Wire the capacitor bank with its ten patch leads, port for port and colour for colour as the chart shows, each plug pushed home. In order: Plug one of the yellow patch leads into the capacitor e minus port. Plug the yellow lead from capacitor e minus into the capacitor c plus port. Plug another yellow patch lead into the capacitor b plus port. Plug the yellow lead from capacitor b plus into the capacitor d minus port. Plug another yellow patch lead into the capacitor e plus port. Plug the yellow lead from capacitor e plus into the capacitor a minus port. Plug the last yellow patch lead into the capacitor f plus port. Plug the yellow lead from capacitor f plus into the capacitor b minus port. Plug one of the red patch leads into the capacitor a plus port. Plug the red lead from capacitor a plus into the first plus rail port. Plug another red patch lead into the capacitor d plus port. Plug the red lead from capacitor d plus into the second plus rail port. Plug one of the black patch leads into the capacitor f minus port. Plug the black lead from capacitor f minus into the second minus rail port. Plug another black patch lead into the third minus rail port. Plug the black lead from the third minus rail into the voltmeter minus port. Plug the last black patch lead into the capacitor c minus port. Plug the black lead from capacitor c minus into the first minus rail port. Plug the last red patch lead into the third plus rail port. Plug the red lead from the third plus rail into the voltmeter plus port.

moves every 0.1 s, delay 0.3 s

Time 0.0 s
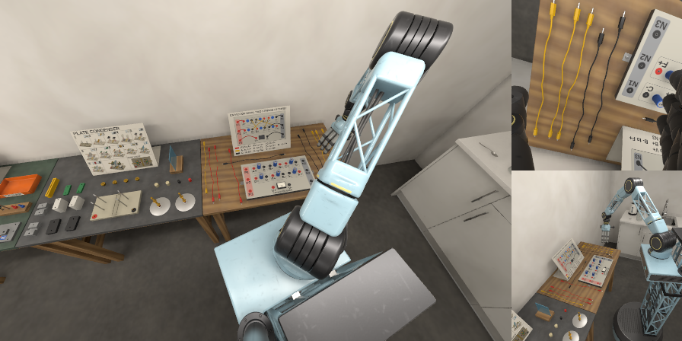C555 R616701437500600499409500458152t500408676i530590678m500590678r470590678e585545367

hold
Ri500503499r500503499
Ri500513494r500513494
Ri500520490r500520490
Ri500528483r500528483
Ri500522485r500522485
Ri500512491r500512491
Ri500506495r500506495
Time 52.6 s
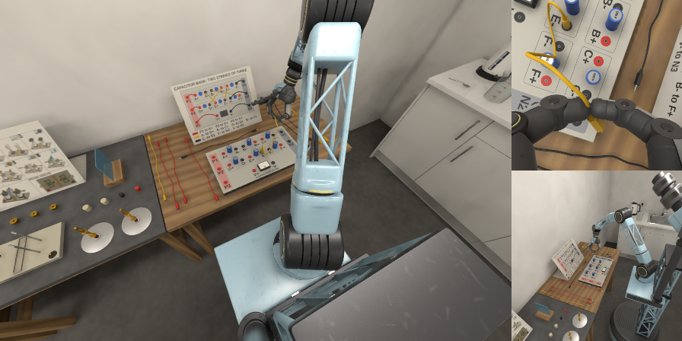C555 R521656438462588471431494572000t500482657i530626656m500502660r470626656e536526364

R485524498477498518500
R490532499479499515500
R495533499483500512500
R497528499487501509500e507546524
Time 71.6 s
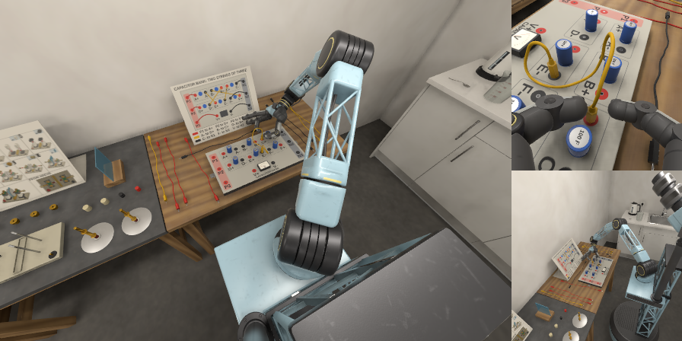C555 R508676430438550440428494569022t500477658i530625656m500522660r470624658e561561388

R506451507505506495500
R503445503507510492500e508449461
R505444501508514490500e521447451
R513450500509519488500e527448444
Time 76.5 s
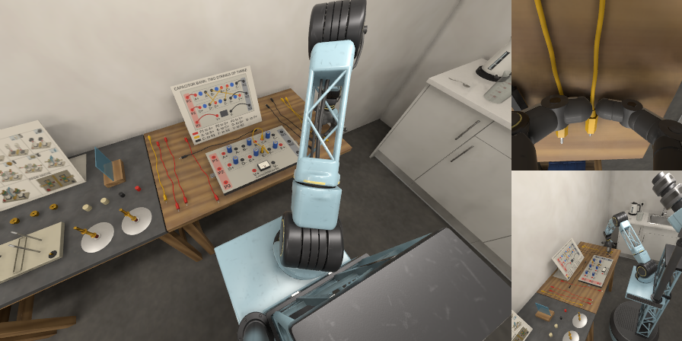C555 R597691440514598486589494545001t500483657i530625657m500508660r470623659e546541378

Rt500502499m500495497
Rt500508496i500496503m500486491r500498501
Rt500514492i500493506m500478484r500495504
Rt500515491i500492506m500476482r500492506
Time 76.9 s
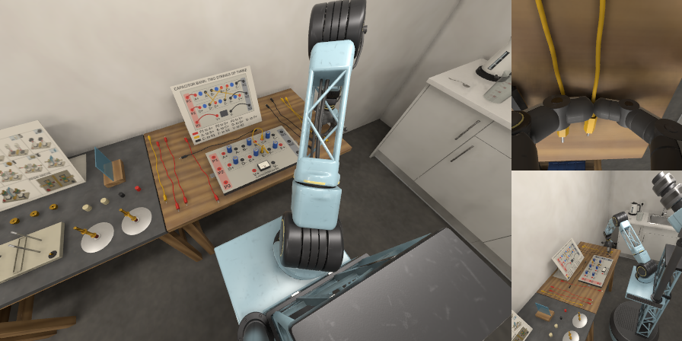C555 R597691440514598486589493545000t500485657i530625657m500506661r470623659e546541378

R502503500t500515492i500492506m500477483r500494505
R502498500t500513493i500492506m500480486r500496503
R501490500t500511495i500492505m500483489
R500477501t500508496i500492505m500486491r500501499
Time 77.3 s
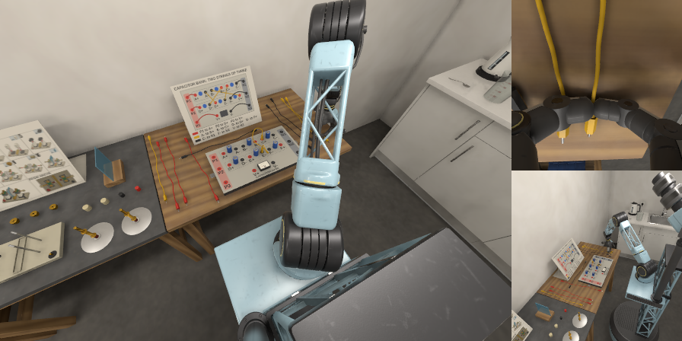C555 R597691440514598486589493545000t500485656i530617663m500505660r470612667e546541378

R499467502t500506497i500492505m500489493
R498470502t500504499i500494504m500492496
R499478502t500503499i500499500m500494497e501489490
R499489501t500504498i500504498m500493496
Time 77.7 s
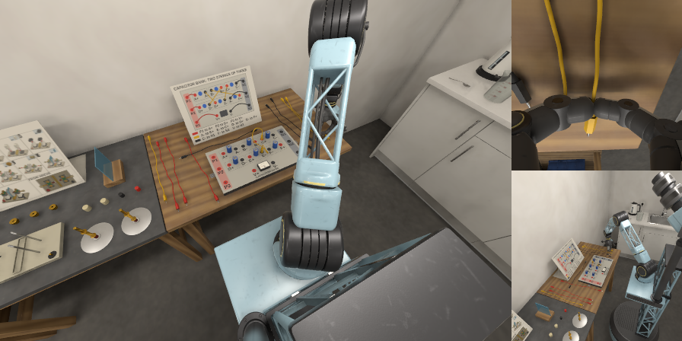C555 R597683440515598486589493545000t500485657i530607670m500506661r470611668e544537375

Ri500505497m500492495
Rt500505498i500502499
Rt500506497i500498501m500491494r500499501
Ri500497502m500490494r500498501
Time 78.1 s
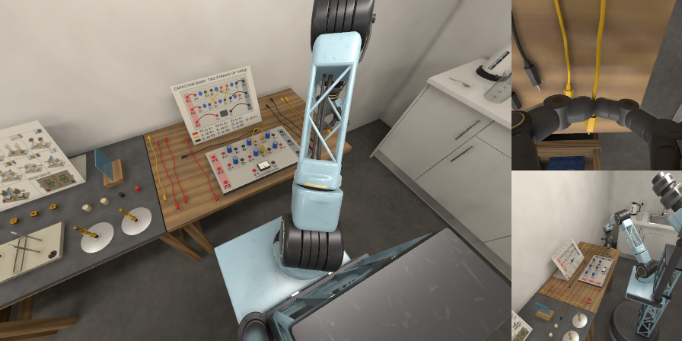C555 R596677441515598486589493545000t500485658i530607670m500506661r470612668e544534372

Ri500511492r500508494
Ri500514490
Ri500514490r500510492
Ri500511491r500506494
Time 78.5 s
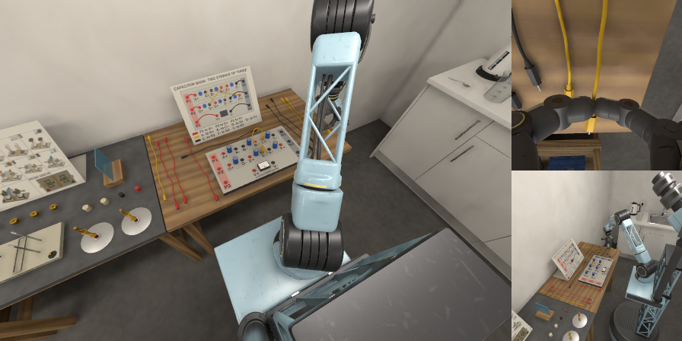C555 R596677441515598486589493545000t500485658i530606670m500506661r470610669e544534372

Ri500507494r500505495
hold
Rr500505495
hold
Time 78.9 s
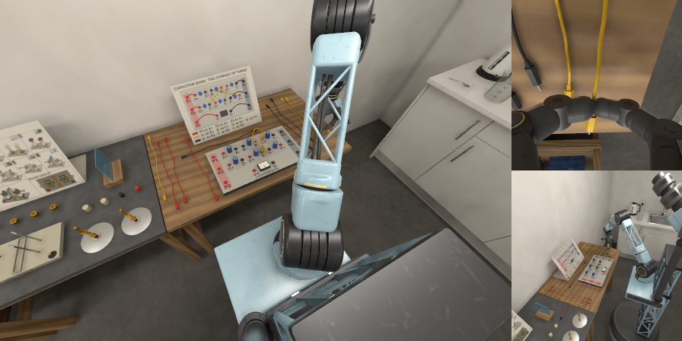C555 R596677441515598486589493545000t500485658i530623658m500506661r470619662e544534372

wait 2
R500492501501497501500
R499483502502494502500
R498469503504490503500
R496458505505486504500
R495445508506481505500
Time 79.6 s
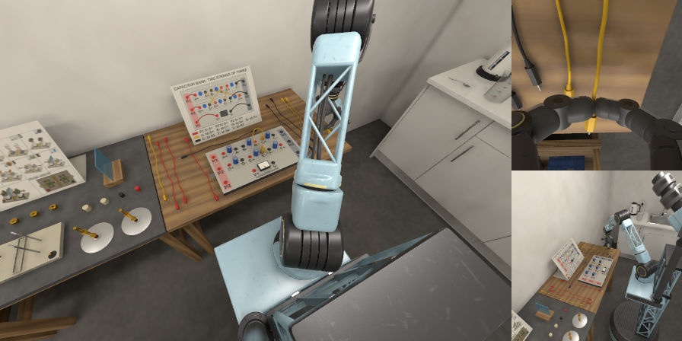C556 R596676441515598487589493546000t500485658i530626656m500506661r470618662e545534371

R493437511506477506500
R489433517505475506500
R485434522503475505500
R481437528501475503500
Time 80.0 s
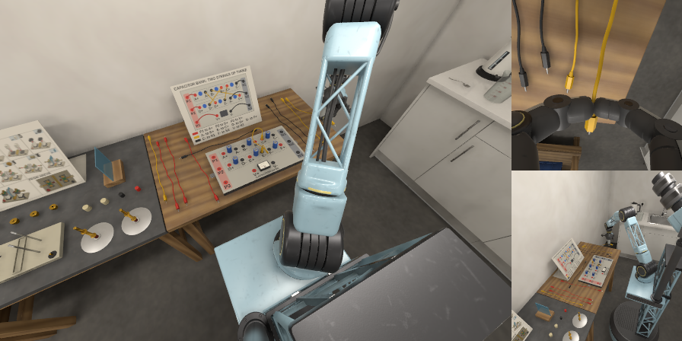C555 R595660443511599496578494562000t500485658i530626656m500506661r470618662e547524360

R478441531499474501500
R476443534499474499500
R475445536499475499500
R474446535499476499500
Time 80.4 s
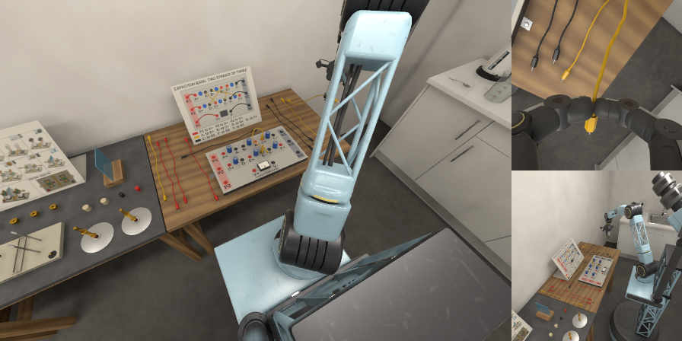C555 R589632452505600504551494586000t500485658i530626656m500506661r470618662e550516349

R476450533499475498500
R478457528500472498500
R481467522500469498500
R485476516500467499500
